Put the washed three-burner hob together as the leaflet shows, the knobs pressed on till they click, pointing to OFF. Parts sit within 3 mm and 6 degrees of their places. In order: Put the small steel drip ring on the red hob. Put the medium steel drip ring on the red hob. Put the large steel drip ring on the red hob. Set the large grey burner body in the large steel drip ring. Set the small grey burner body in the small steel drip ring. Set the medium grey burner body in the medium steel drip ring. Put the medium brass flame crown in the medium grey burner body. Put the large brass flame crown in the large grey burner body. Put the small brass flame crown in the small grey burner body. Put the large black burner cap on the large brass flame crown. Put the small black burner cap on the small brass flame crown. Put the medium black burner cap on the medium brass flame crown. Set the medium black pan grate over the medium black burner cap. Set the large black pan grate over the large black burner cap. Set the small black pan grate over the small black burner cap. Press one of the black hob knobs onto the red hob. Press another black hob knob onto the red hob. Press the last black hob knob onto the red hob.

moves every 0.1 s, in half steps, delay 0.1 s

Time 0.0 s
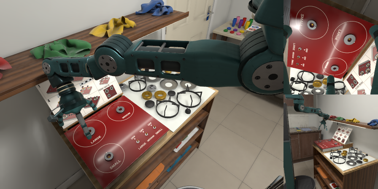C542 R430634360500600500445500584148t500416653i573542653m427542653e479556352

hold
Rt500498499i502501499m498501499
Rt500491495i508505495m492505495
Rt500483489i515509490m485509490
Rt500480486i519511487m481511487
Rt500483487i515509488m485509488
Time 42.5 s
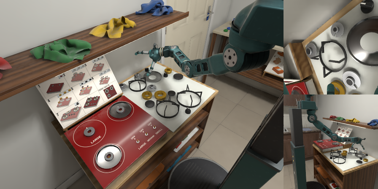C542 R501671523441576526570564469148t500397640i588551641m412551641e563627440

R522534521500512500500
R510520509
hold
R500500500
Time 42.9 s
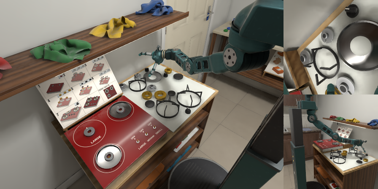C542 R504676526442576529568565465148t500397640i588551641m412551641e564625442

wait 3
Re500512497
Re501522494
Re502528493
Re501530494
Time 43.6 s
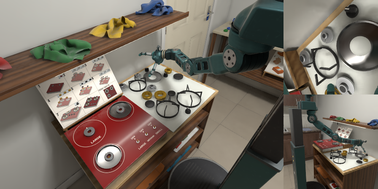C542 R504676526443576529568564465148t500397640i588551641m412551641e564629440

R500498500e501536494
Re501540494
R500498500e502542496
Re500544497
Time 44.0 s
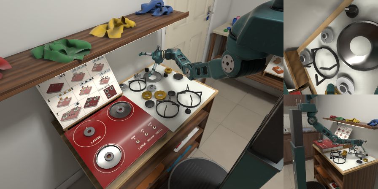C542 R504676526443576529568564465148t500397640i588551641m412551641e565637439

Re500544497
Re500542500
Re498540501
Re500540503
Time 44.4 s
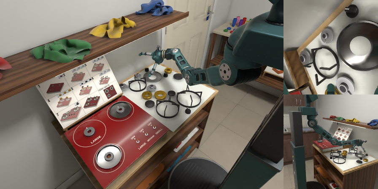C542 R504676526443577529568564465148t500397640i588551641m412551641e565646439

Re498540504
Re498538504
Re499536506
Re498534507
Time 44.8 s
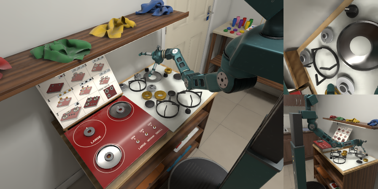C542 R504676526443576529568564465148t500397640i588551641m412551641e564654440

Re498534507
Re498532507
Re498530507
Re498524507
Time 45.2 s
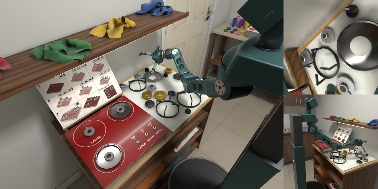C542 R504675526443576529568564465148t500397640i588551641m412551641e564661441

Re499518506
R500500500e498512504
R500502500e500510503
Re498506501
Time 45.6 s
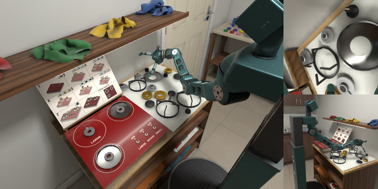C542 R504675526443576529568564465148t500397640i588551641m412551641e564664442

hold
hold
R500502500
R503508503499500498500
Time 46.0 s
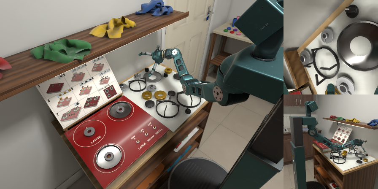C542 R504676526443576529568564465148t500397640i588551641m412551641e564664443

R504516507499502496500
R502532514502500496500
R494544521503496497500
R491542523501496502500
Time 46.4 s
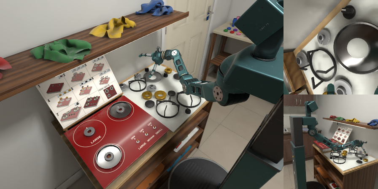C542 R503683530444578529570563467148t500397640i588551641m412551641e564662444

R488528523498502504500
R493516514
hold
hold
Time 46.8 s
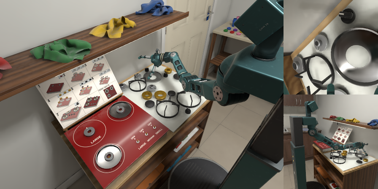C542 R502685532443577529569564465148t500397640i588551641m412551641e563659445

hold
R499518498501500502500
R499538498
R499546498
R500538500
